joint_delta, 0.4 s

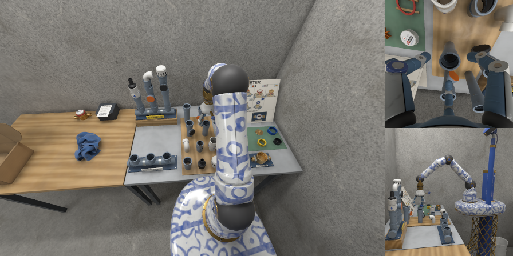R joints 7 38 -5 93 4 48 -73, 555 -95 142, 1 -1 -100, 51 86 0, 80, tips 0 -48 147, 41 24 146, -42 24 146. Torso joints 587. Base. Camera 14 133 796, 60 -15 -78, -24 -97 0

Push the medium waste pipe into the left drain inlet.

R500535505507501463502470t500517500i486492500m514492500 B500500500
